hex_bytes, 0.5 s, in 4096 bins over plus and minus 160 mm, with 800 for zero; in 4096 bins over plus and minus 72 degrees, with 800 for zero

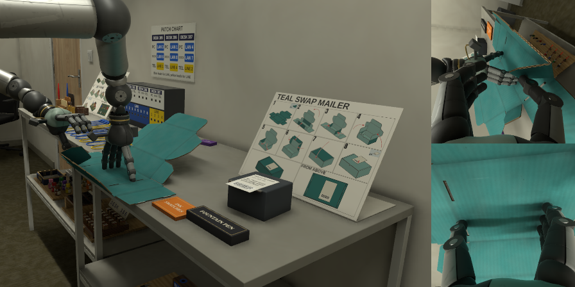R -278 350 1105, 1 100 2, -63 -1 78, 126, tips 0 -76 145, 23 74 146, 0 74 146, -23 73 147. L -418 268 1146, 78 41 -47, -35 91 21, 58, tips 0 38 145, 23 -38 147, 0 -38 147, -23 -38 146. Base. Camera 367, 1 22 97, 100 -4 0

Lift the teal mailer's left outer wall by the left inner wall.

8068097FC8008008000FE80080080080080080080080080080081A80B6FEB1E3C781D7E47F5892800800800800800800800800800800800800800800800
